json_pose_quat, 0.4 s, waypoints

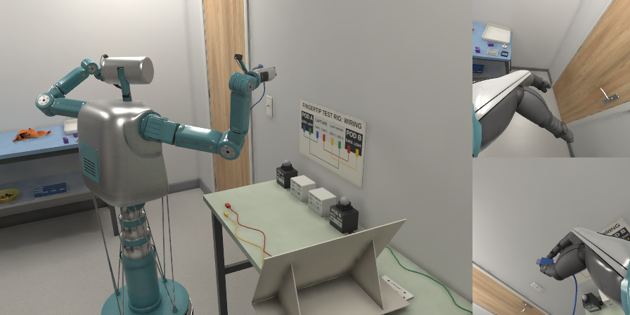R 381 -502 628, 57 82 0, 82 -57 0, 6, tips 17 33 124, 15 61 125, 7 46 62. L 281 460 483, 72 -46 -52, -33 -88 33, 96, tips 15 12 123, 21 -106 124, 4 -106 125. Base. Camera -715 -1602 849, 61 71 -35, 75 -66 -4
{"right": {"position": [0.381, -0.502, 0.628], "rotation": [0.328, -0.626, -0.329, -0.626], "gripper": 0.006, "thumb": [0.017, 0.033, 0.124], "index": [0.015, 0.061, 0.125], "middle": [0.007, 0.046, 0.062]}, "left": {"position": [0.281, 0.460, 0.483], "rotation": [0.229, 0.868, -0.077, 0.433], "gripper": 0.096, "thumb": [0.015, 0.012, 0.123], "index": [0.021, -0.106, 0.124], "middle": [0.004, -0.106, 0.125]}, "base": [0.000, 0.000, 0.000]}

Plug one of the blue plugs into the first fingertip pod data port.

{"right": {"position": [0.381, -0.505, 0.627], "gripper": 0.000, "thumb": [0.017, 0.046, 0.120], "index": [0.017, 0.048, 0.121]}, "left": {"position": [0.280, 0.458, 0.484], "rotation": [0.228, 0.868, -0.077, 0.434]}, "base": [0.000, 0.001, 0.000]}
